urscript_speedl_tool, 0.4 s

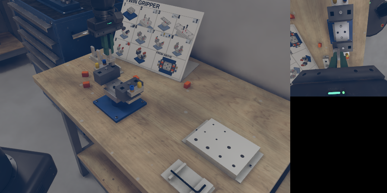R -133 385 741, 0 100 0, -74 0 -68, 9. Base. Camera 1386, 0 63 78, 100 1 0

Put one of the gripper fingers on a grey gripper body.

speedl(in_tool([0.001, 0.001, 0.026, 0.00, 0.00, 0.00]), a=5)
rq_move(255)
set_base([0.000, 0.000, 0.000])
